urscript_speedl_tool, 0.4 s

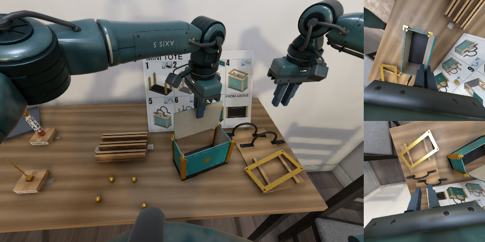R 282 301 400, 1 100 0, -99 1 -11, 17. L 48 326 379, -1 100 0, -39 0 92, 4. Base. Head -9 43. Camera 522, 0 69 73, 100 0 0

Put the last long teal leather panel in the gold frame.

speedl(in_tool([0.000, 0.000, 0.000, 0.00, 0.00, 0.00]), a=5) # right
rq_move(215) # right
speedl(in_tool([0.000, 0.000, 0.039, 0.00, 0.00, 0.00]), a=5) # left
rq_move(255) # left
set_base([0.000, 0.000, 0.000])
set_head([0.00, 0.00])
